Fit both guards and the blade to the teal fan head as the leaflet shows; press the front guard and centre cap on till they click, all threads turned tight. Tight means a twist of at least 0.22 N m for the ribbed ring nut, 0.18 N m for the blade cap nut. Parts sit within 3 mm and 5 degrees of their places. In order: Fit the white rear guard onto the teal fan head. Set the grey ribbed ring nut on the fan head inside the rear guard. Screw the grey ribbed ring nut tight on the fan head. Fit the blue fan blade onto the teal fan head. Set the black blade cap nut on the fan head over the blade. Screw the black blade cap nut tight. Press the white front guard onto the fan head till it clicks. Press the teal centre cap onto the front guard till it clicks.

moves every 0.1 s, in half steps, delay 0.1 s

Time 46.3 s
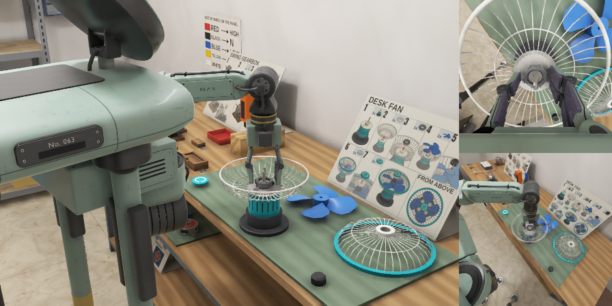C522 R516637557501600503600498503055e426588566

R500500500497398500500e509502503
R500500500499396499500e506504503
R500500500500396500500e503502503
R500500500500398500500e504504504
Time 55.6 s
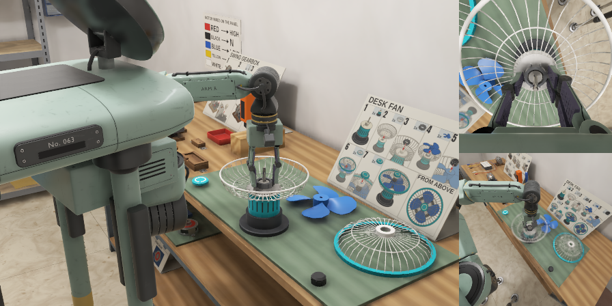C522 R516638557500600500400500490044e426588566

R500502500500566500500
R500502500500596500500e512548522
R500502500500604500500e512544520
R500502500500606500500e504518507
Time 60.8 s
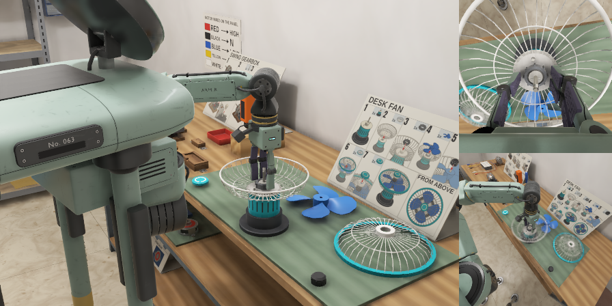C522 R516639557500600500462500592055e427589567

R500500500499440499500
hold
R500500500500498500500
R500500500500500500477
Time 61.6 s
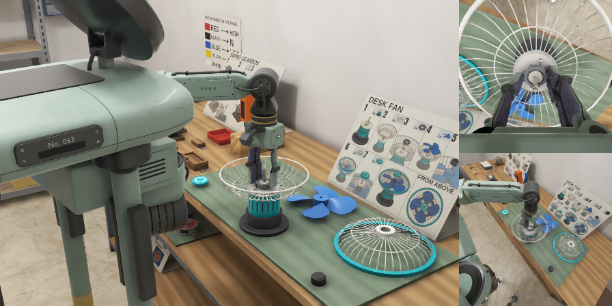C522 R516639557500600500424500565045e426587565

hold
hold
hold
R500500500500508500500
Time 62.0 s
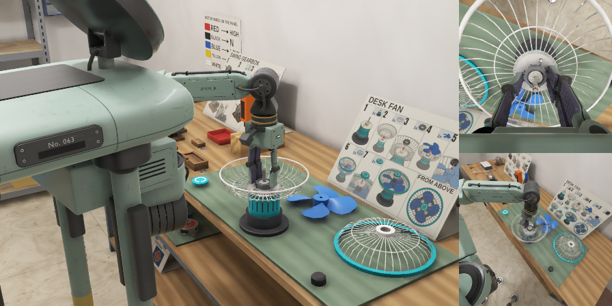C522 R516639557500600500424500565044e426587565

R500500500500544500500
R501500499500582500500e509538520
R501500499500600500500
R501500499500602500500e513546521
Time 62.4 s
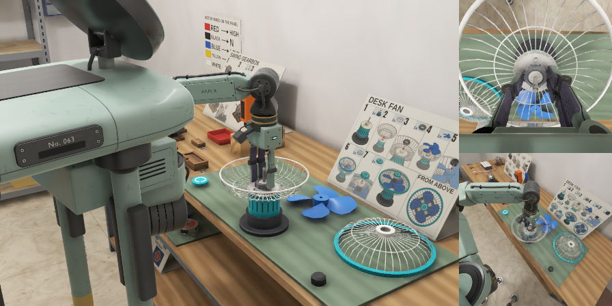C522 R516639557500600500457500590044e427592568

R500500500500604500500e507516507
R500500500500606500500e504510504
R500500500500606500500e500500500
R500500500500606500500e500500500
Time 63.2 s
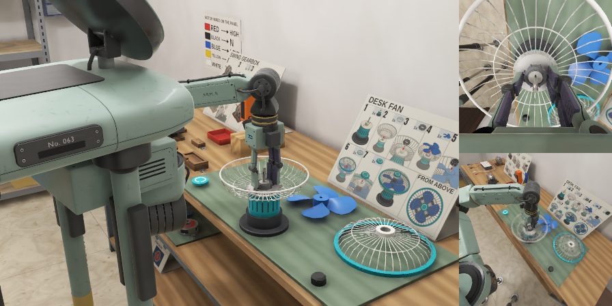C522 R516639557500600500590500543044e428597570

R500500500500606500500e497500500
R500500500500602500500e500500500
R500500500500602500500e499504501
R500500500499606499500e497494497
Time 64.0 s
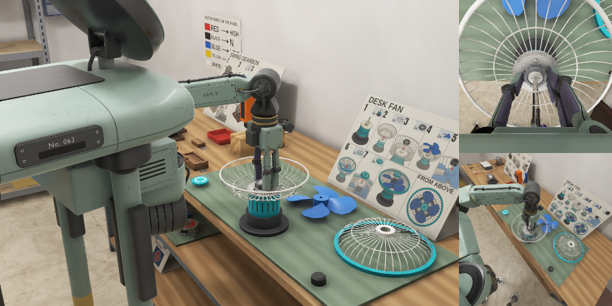C522 R516639557499600500544500410044e429597570

R500500500499552499500
R500500500499538499500e503518506
R500500500499520499500
hold
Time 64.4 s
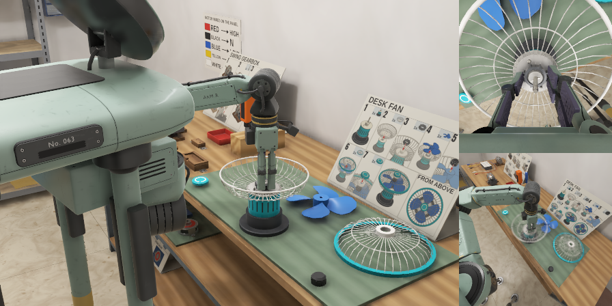C522 R516639557500600500512500401044e429600572

R500500500500504500500
hold
R500500500500504500512
hold
hold
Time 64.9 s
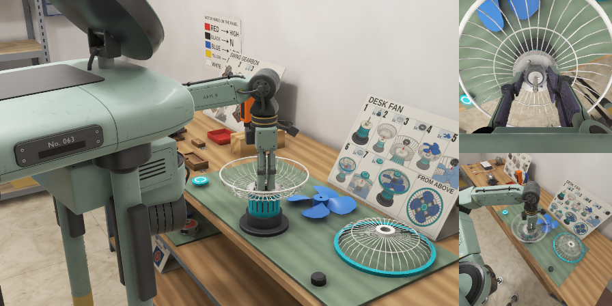C522 R516639557500600500510500401047e429600572

hold
R501496499
R501480499
R500458500
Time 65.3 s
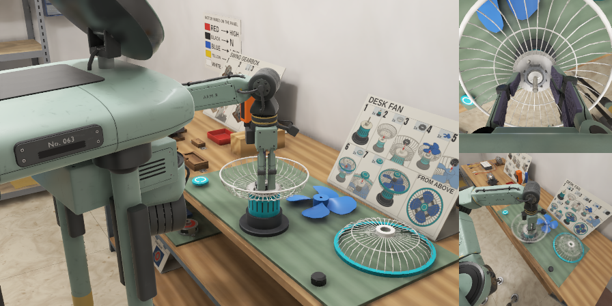C522 R516639557500600500509500400056e429601572

R503434503500496500500e511462491
R511420508500490500500e520448488
R537430522500482500500e541450492
R563452535500474500500e561460497
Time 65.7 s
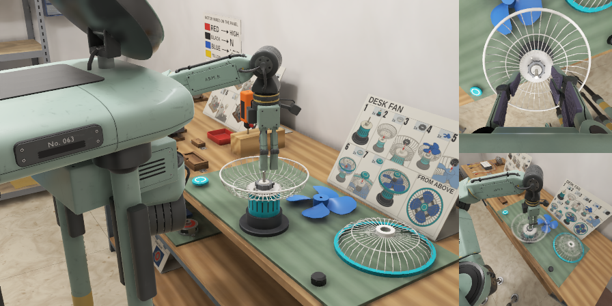C522 R518624558500600500514500401056e432593570

R583484546500468500500e574472501
R589510552500466500500e576484504
R589530552500464500500e575496505
R583544549501464499500e569506506
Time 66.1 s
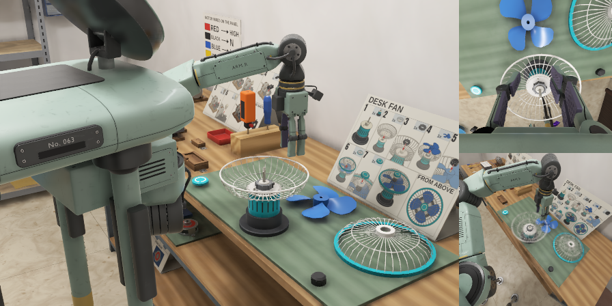C522 R535621569500600499537499407056e447587571

R579558545501464499500e564516506
R573568542503464500500e561524506
R562580537503466500500e551532507
R550584529503470497500e536536509
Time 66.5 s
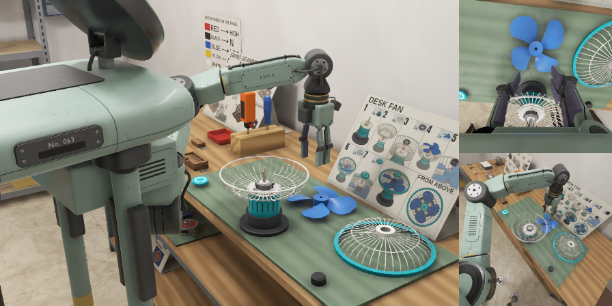C522 R552634579499600499561500420056e462590572

R530576518503478497500e519534509
R514558508501486499500e507524507
R504534504501492499500
hold
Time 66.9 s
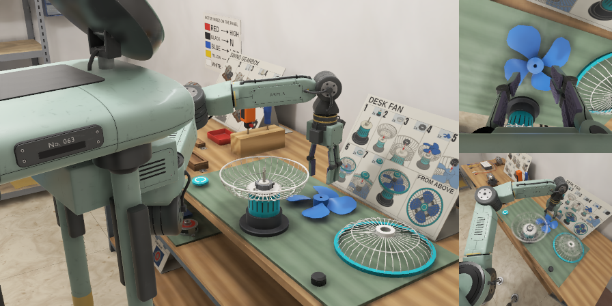C522 R557648582500600500572500430056e468596574

hold
hold
R500524500
R501548501
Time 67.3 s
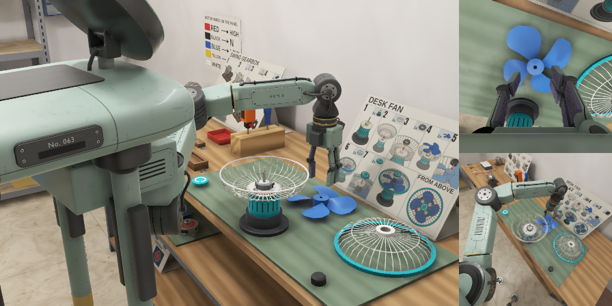C522 R557649582500600500572500431056e468597574

R501552501
R500542500
R500534500e497512503
R500528500e499506501
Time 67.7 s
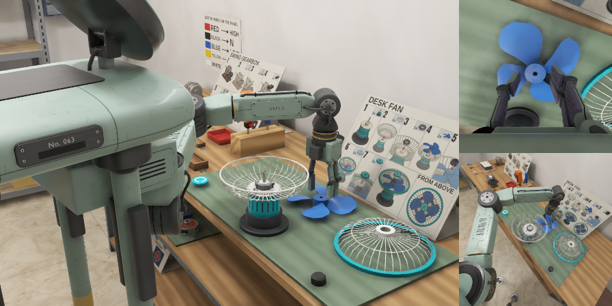C522 R557659582500600500572500431056e467603575

R500518500
hold
hold
R500500500500500500474
hold
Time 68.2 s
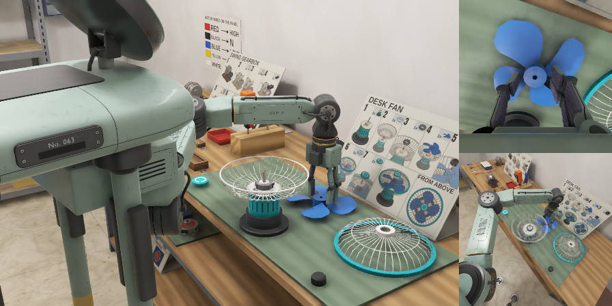C522 R557663582500600500572500431056e467604576

hold
hold
hold
hold
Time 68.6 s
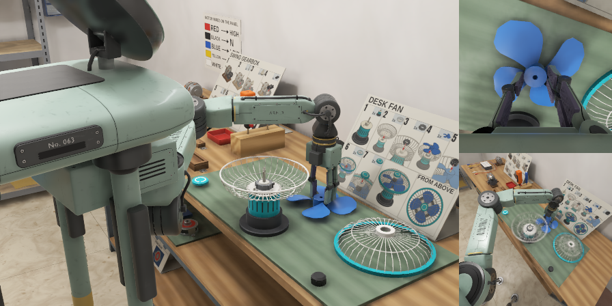C522 R557662582500600500572500431042e467603576

hold
hold
R500498500
R504480504500498500500
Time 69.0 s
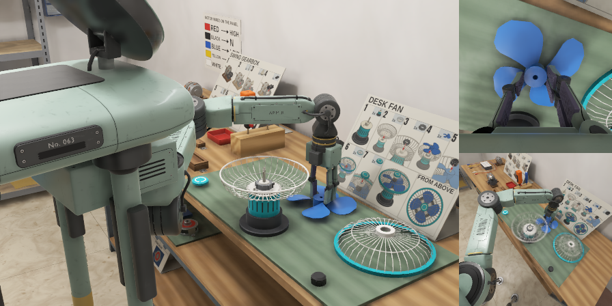C522 R557662582500600500572500431042e467604576

R510456507500494500500
R516428510500486500500e522466488
R521412512500478500500e528454482
R523402514500474500500e535450478
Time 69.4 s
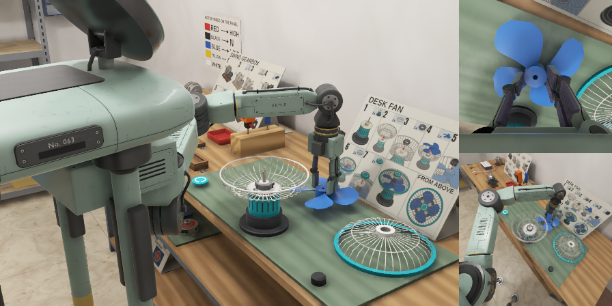C522 R559653584500600500576500435042e470600574

R524400512500470500500e540452475
R521400512500466500500e539456474
R513406507500466500500e531458474
R486420492501468501500e494458480
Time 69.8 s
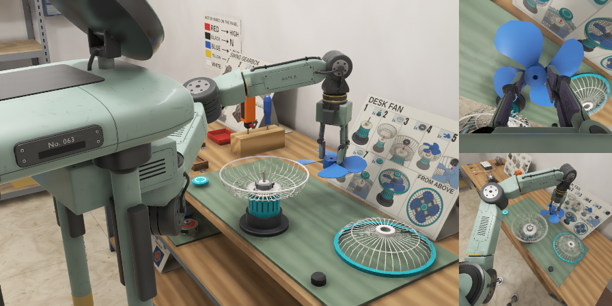C522 R564632587500600499588500453042e478590569

R454438473501468501500e456458491
R430456461500466500500e425464500
R417472454500464500500e412482508
R413486450499464501500e413500510
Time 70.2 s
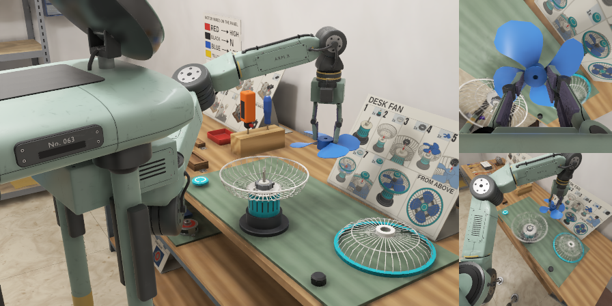C522 R556618582500600501597500477042e470581567

R411494448496464502500e411498503
R407500447496466502500
R405504445499466501500e412514502
R408506445499468501500e417520500
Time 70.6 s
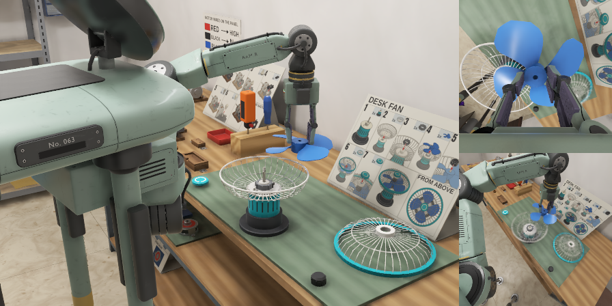C522 R540616572501600501600499501042e450579567

R413510450497472503500e416508489
R428508459497480503500e432500485
R450506471497486500500e452502487
R474506484
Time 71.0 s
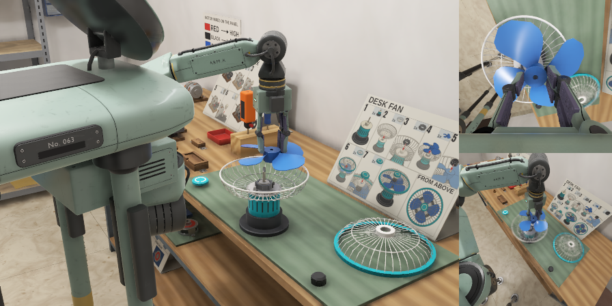C522 R521617560500600501597499523042e432581565

R491504495499498501500
hold
hold
R499510501
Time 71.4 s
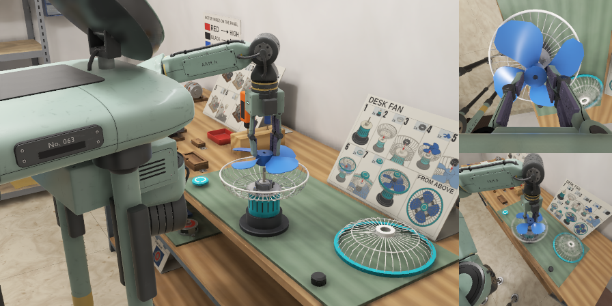C522 R516618557500600500596500528042e429581564

R499522501
R500528503
R501526501
R500532500e494510503
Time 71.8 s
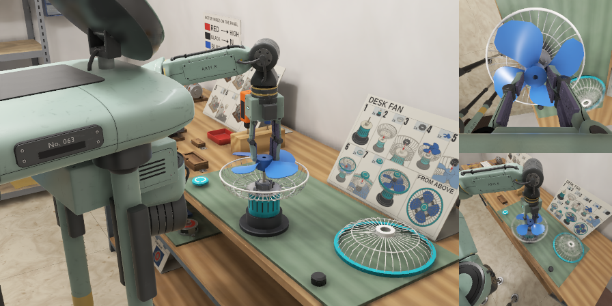C522 R516622557500600500596500528042e429584565

R500538500e492512503
R500534500e493512504
R500522500
R500510500
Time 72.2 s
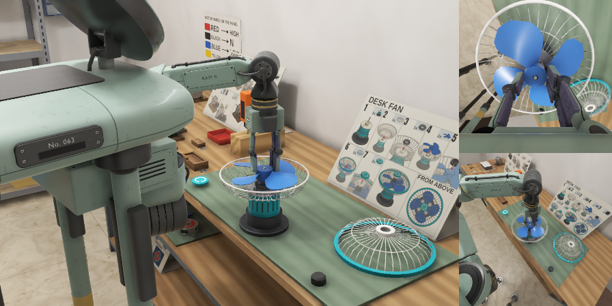C522 R516629557500600500596500528042e428586566

hold
hold
R500500500500500500512
hold
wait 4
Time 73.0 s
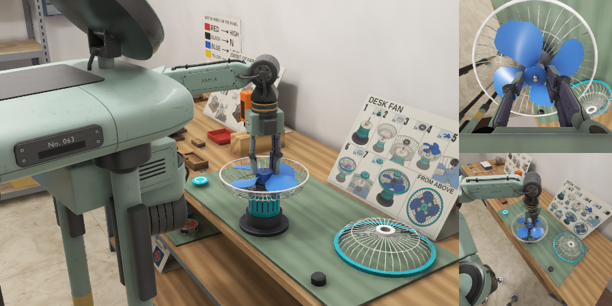C522 R516631557500600500596500528042e427587566

hold
hold
hold
hold
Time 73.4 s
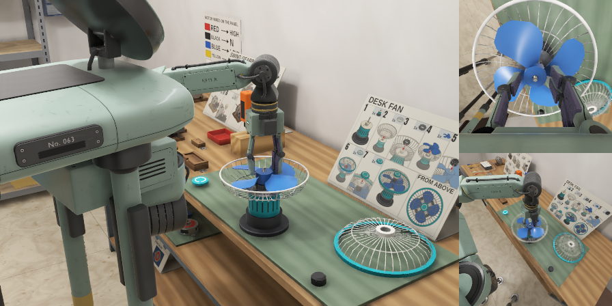C522 R516631557500600500596500528054e427587566

R500496500500500500492
R500480500500498500500
R503460494500492500500
R509450473500476500500
R519452449500460500500e530468492
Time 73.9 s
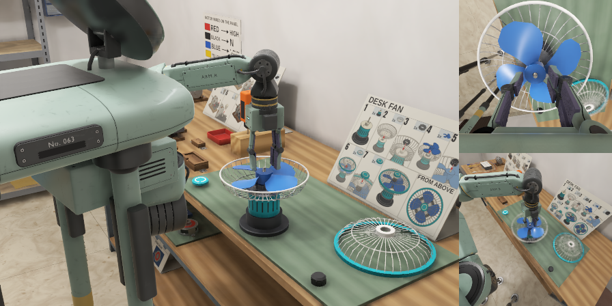C522 R516628557500600500596500529046e428585565

R529470426500446500500e545478502
R538492409500438500500e560490510
R540510400500430500500e575508520
R539522399497426500500e582516521
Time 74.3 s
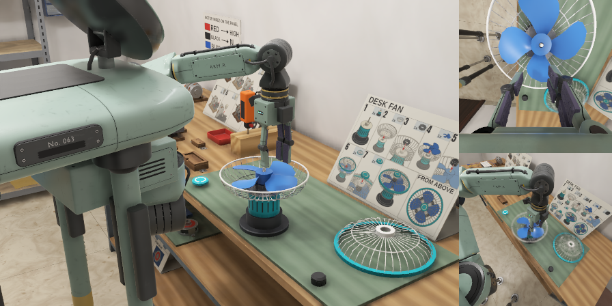C522 R521619545500600500581500559046e437579565

R536530404497424500500e584512514
R536538404499420499500e592518511
R538544406499420499500e596520506
R536550410497422500500e599522501
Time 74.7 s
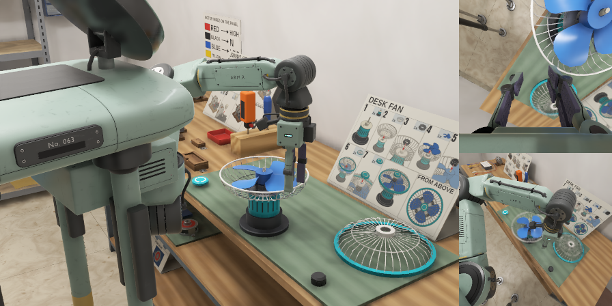C522 R531626520500600501530499595046e457582569

R533558413497422500500e602532498
R531564419499426499500e597538494
R528574427499432499500e589542491
R524578440499438499500e575540488
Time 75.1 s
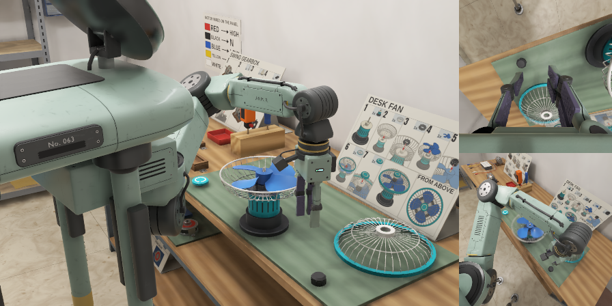C522 R538638502499600500474500596046e478588568

R516568463499454499500
R505552483499472499500
R501530496499486499500
hold
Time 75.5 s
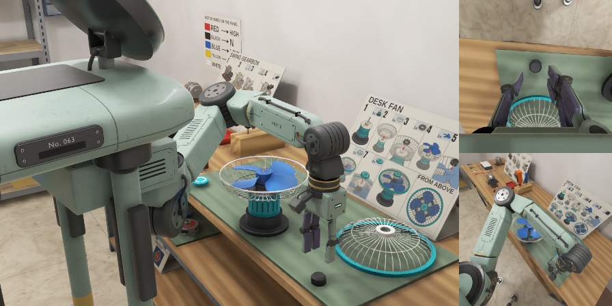C522 R542651493499600500443500582046e490593566

hold
hold
R500524500500494500500
R500546500500488500500
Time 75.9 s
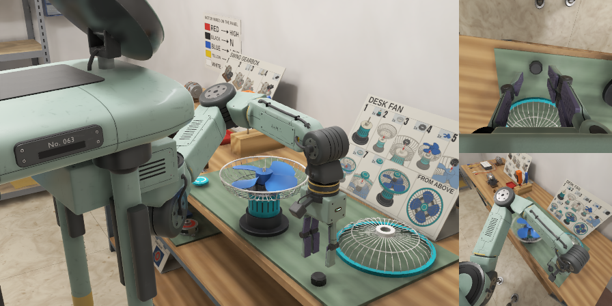C522 R542654493500600500440500580046e490594567

R500550500500490500500
R499542501500494500500
R499536501
R500528500501500499474
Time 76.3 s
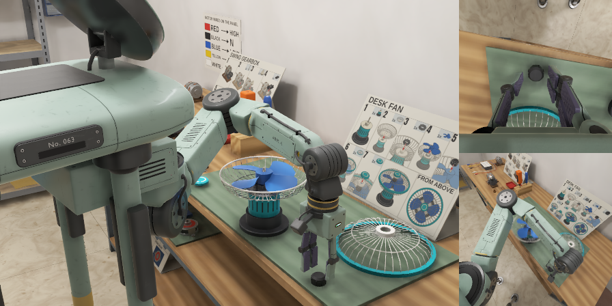C522 R542664493500600500435500576046e491597567

R500516500
R500506500500500500500
R500500500
hold
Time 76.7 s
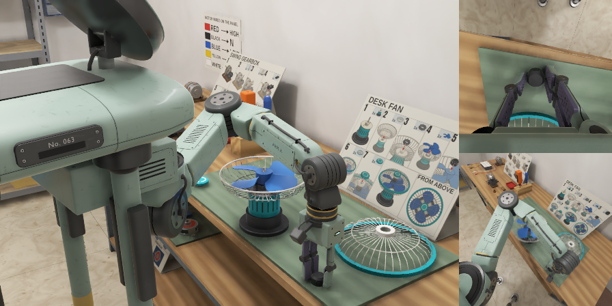C522 R542668493500600500435500576032e492599568

hold
hold
hold
R500496500e499492499
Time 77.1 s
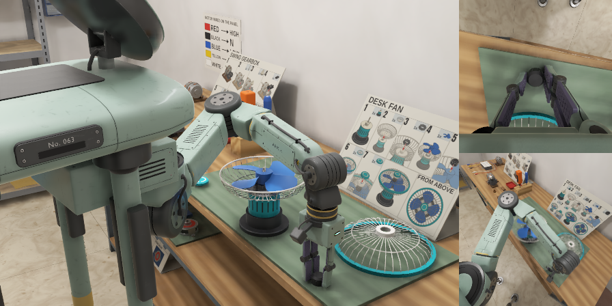C522 R542667493500600500435500576032e492599568

R500480500500496500500e494484497
R499460501500492500500e490476496
R497440506500480500500
R496426510500466500500e482480502
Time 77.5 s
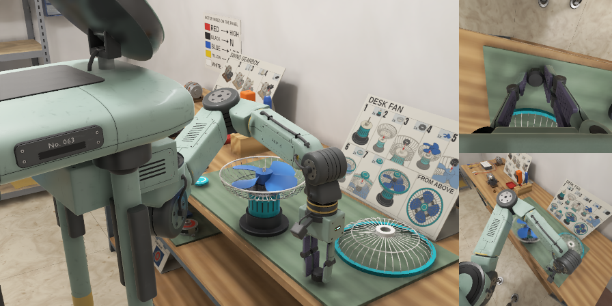C522 R542663493500600500433500574031e490596567

R493416521500454500500e473490508
R488414536499444501500
R480418550500438503500
R476424560501436501500
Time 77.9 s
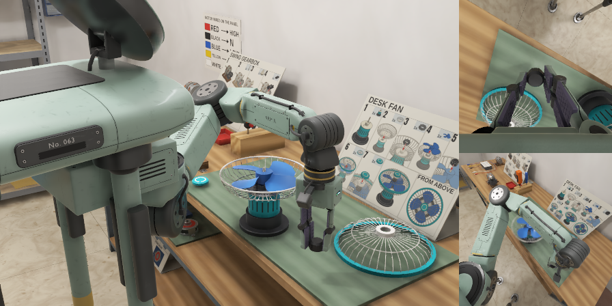C522 R540646497501600500412501548031e483591568

R473434571500432500500
R471448577499432501500
R468458583500432503500
R467464587501430501500e405474492
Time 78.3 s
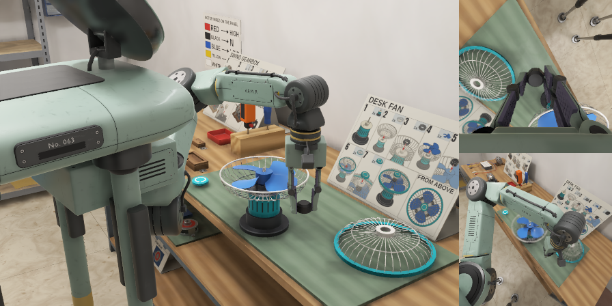C522 R534631512501600499400501500031e464584569

R467472590501432501500e406476488
R464478593501432501500
R464486596501434501500
R465490591501440501500
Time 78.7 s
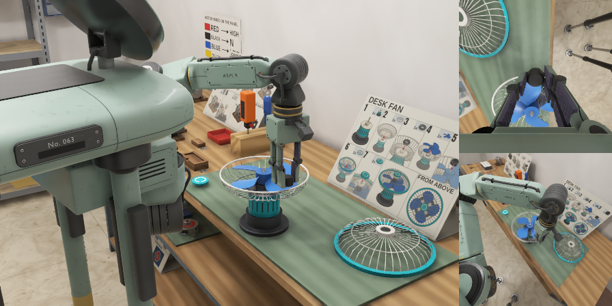C522 R526624532500600499414500449031e444580567

R467494590500444500500
R468498583501452499500
R473500568503464500500
R481502549501476501500e480510498
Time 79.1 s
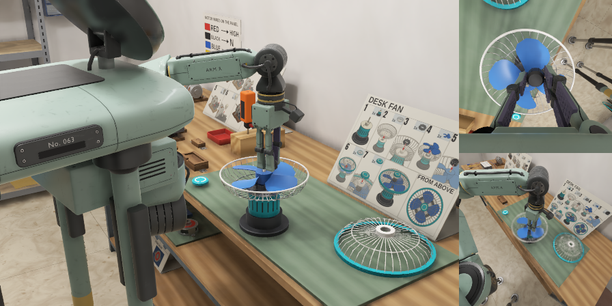C522 R518623551501600499442500419031e430580564

R492502523501488501500e493512504
hold
hold
hold
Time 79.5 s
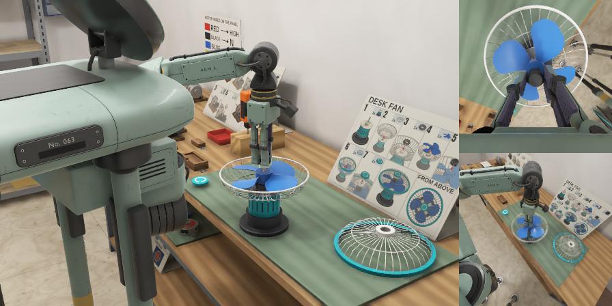C522 R516623557500600500452500412031e427582563

R501510499
R501520499
R501522499
R500518500500508500500
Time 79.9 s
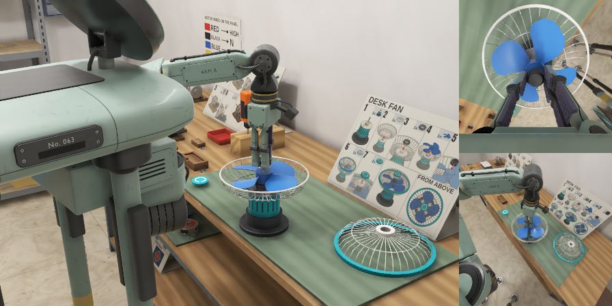C522 R516625557500600500452500412031e427583564

R500512500500544500500
R500508500500584500500
R501502499500602500500e516550527
R501502499500606500500e507524513
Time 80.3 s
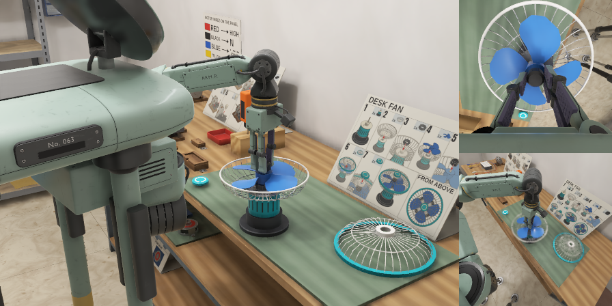C522 R516627557500600501426500433031e429589567

R501502499500608500500e503512506
R501502499500608500500e503506503
R501502499500608500500e497494497
R501502499500610500500e500500500
